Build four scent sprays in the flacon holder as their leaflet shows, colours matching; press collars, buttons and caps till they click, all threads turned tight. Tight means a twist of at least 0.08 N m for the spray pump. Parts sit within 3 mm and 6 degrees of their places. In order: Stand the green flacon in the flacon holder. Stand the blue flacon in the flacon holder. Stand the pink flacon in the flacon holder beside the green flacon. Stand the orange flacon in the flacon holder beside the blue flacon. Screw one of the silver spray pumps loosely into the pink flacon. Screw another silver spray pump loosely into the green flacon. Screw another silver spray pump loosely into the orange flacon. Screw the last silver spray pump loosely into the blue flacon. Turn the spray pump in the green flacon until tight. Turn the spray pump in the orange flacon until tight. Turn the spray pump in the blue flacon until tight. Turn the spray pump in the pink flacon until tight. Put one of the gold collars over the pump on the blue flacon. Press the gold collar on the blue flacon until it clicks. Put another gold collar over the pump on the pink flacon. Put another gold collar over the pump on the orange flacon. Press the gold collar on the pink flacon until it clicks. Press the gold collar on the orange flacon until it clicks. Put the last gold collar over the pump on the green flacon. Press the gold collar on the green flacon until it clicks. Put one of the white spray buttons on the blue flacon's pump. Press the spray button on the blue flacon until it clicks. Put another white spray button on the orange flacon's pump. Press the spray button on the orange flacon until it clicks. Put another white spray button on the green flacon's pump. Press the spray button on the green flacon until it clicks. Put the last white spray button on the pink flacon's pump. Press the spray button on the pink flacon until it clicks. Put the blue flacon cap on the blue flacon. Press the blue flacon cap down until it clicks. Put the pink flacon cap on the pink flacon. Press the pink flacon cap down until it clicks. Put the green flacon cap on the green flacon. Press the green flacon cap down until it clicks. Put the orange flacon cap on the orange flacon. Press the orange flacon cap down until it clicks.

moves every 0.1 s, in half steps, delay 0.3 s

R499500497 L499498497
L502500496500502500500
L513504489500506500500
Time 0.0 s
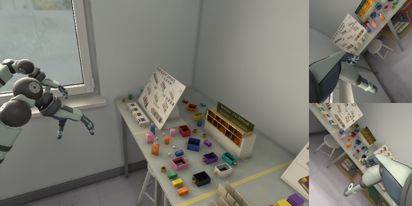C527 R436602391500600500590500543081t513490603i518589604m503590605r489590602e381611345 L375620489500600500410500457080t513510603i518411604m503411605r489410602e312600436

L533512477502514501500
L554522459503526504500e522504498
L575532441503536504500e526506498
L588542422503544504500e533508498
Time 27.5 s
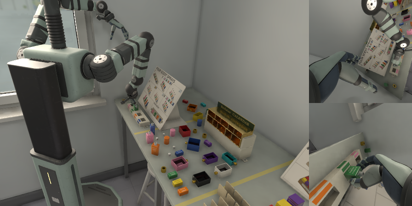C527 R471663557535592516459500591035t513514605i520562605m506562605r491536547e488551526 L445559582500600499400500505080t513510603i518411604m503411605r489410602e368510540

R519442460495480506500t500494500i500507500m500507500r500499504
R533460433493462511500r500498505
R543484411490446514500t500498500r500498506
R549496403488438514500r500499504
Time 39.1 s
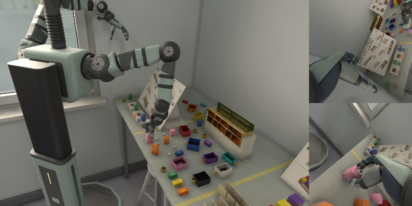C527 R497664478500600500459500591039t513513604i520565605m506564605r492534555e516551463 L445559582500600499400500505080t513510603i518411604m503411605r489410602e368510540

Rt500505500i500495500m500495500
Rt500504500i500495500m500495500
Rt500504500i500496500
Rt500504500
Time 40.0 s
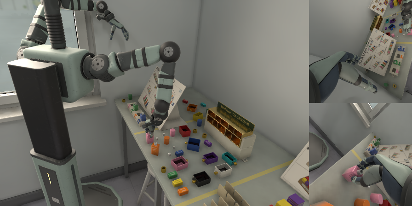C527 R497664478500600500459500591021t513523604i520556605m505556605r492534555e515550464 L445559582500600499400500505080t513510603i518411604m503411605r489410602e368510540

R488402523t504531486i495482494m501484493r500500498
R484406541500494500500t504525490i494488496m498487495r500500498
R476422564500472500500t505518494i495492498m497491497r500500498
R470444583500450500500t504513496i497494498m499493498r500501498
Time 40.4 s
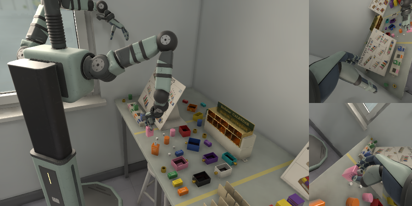C527 R496648479500600500459500591019t511523604i524553605m508556605r492534552e509535473 L445559582500600499400500505080t513510603i518411604m503411605r489410602e367510540

R465470595500444500500t503509498i499495499m499495499r500501498
R464488599501448502500t501507499i500495499m500497499r500501498
R463496602501450502500t500508498m500496498
R465498601500450500500t500510498r500501499
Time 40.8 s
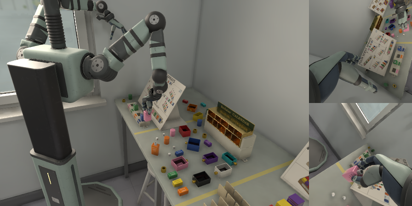C527 R492635491500600500443500582021t513522604i520556605m505556605r492534549e499524485 L445559582500600500400500505080t513510603i518411604m503411605r489410602e368510540

R463498602502452499500t500512497i499494498m500495498
R461498603503452501500t501517495i498491497m500493497
R461498603503452501500t502521494i498489497m499491497
R461500603500452500500t503523492i498488496m499490496
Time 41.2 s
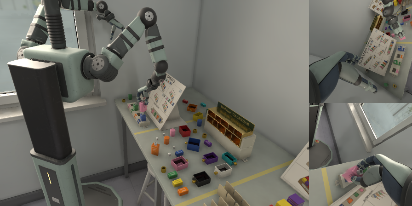C527 R485633515500600499414501551022t513521604i520556606m505556605r492536547e487522504 L445559582500600500400500505080t513510603i518411604m503411605r489410602e368510540

R461500601500452500500t503525491i499487496m499489496
R461498603503452501500t502523492
R463498602503452501500t502522492i499488496m500490496
R463500602500452500500t501519494i498490497m500491497
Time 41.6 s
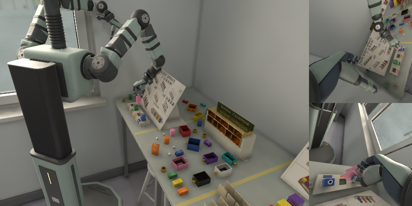C527 R477633537500600499402500518021t513522604i519555605m505555605r492536547e480527517 L445559582500600500400500505080t513510603i518411604m503411605r489410602e368510540

R462504600500450500500t501516495i498491497m500493497
R464510593502452499500t501514496i499492498m500494498
R472532572503464501500t501513497i499493498
R482552548502480499500t500512497m500495498
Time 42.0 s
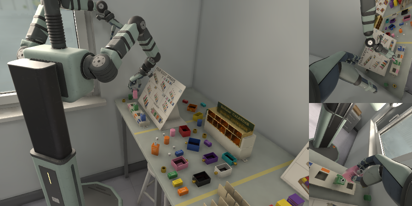C527 R469634559500600499402500483021t513522604i520555605m505555605r492536547e477538527 L445559582500600500400500505080t513510603i518411604m503411605r489410602e368510540

R492564521502492499500t500512497i499494498
R497564505t500511497
R497558497t501514496i499493498m500494498
R497546497t502519494i499490497m500492497
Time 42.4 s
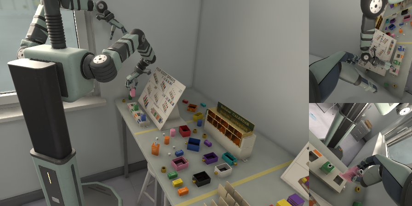C527 R465640572500600499408500462021t513521604i520555605m505555605r492536547e476551533 L445559583500600499400500505080t513510603i518411604m503411605r489410602e368509540

R497526499t502523492i499488496m500490496
R499508498t503525491i499487496m500488495
Ri498487496
Rt502524492i498488496m499489496
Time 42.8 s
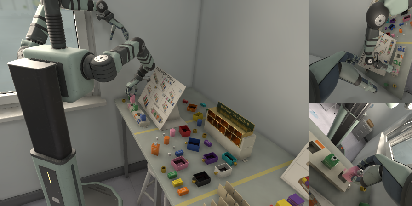C527 R465653573500600500408500461021t512522604i520555605m505555605r492536547e476562536 L445559582500600500400500505080t513510603i518411604m503411605r489410602e368509540

Rt502521493i498489497m499490496
Rt502518494i499491497m499492497
Rt502516496i499492498m499493498
Rt502514496i499493498
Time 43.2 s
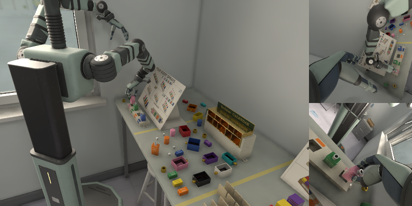C527 R465654573500600500408500461020t512522604i520555605m506555605r492536547e476562536 L445559582500600499400500505080t513510603i518411604m503411605r489410602e368509540

R497500497t502512497m499494498
R497510497500502500500t501511497i499494498
R496520495500506500500m500495498
R497526497t501513497m500494498
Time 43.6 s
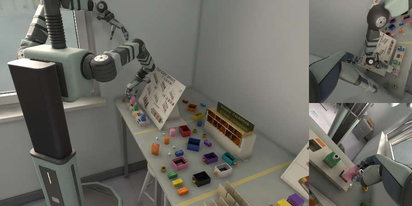C527 R465654573500600500408500461021t513522604i520555605m505556605r492536547e476562536 L445559582500600499400500505080t513510603i518411604m503411605r489410602e368509540

R499526496t502518495i499491498m500492497
R499526498t502523493i498488497m500489496
R497524497t502523492
R497514497t502522493
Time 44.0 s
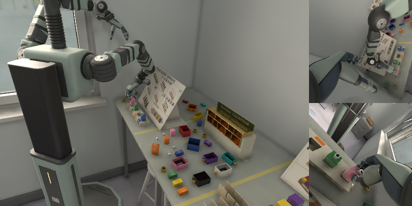C527 R465658573500600500407500463021t513521604i520555605m505555605r492536547e477566536 L445559582500600499400500505080t513510603i518411604m503411605r489410602e368509540

Rt502518495i499490497m499491497
Rt501514497i499492498m499493498
R497500499t501511497i499494498m499495498
Rt501509498i499496499m499496499
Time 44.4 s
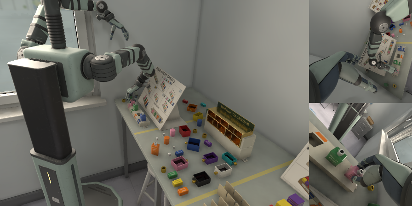C527 R465662573500600500407500463021t513522604i520555606m506555605r492536547e477569536 L445559582500600499400500505080t513510603i518411604m503411605r489410602e368509540

Rt501507498i500497499m500497499
Rr500500501
Rt501510498i500495499m500496499
Rt500509498i499496499
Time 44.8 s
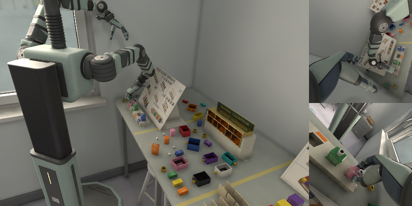C527 R465662573500600500407500463022t513521604i520555605m506555605r492536548e477569536 L445559582500600499400500505080t513510603i518411604m503411605r489410602e368510540

Rt500503500i499499500m500499500r500500499
R497498499t500499500i500501500m500501500r500500499
hold
R497496499t500499500i500501500m500501500
R499480496t500499500i500501500m500501500
R499460496t500497500i500503500m500503500
R501436489t500494500i500508500m500507500r500499502
R504424473500502500500t500491500i500510500m500510500r500498505
R516442445500510500500t500492500i500510500m500510500r500498505
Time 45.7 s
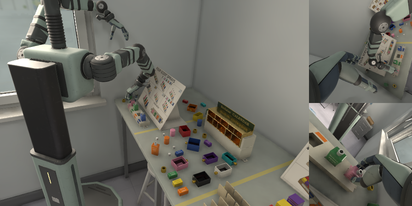C527 R465660573500600500407500463026t513519605i520557606m506557606r492536547e476565536 L445559583500600499400500505080t513510603i518411604m503411605r489410602e368510540

R527470414500518500500t500495500r500499505
R533488399500520500500t500498500r500500504
R534496397498520501500
R533500397498520501500
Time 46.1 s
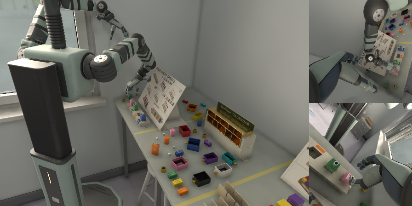C527 R467648565500600500405500468046t513510605i520568606m506568606r492534552e476549533 L445559582500600499400500505080t513510603i518411604m503411605r489410602e368509540

R533498397500518500500
R533498397499518498500
R531498398499518498500
R531498398498520501500
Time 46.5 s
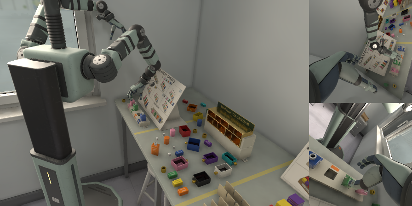C527 R474647544500600500402500482049t513509605i520570606m506570606r492534555e478541528 L445559582500600499400500505080t513510603i518411604m503411605r489410602e368510540

R533498397498520501500
R533498397499518498500
R533498397499518498500
R531498398500518500500
